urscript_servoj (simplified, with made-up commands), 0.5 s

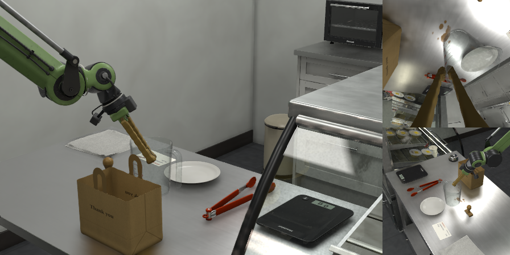R joints -74 30 133 -19 65 37, 335 745 1029, 39 33 -86, -66 75 -1, 2. Torso joints 309. Camera 1498 -348 1657, -64 70 -32, 74 68 -1
servoj([-1.2950, 0.5266, 2.3261, -0.3304, 1.1304, 0.6405])
rq_move(249)
set_torso([0.309])

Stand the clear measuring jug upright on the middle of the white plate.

servoj([-1.3034, 0.5268, 2.1955, -0.3356, 1.1323, 0.6500])
rq_move(254)
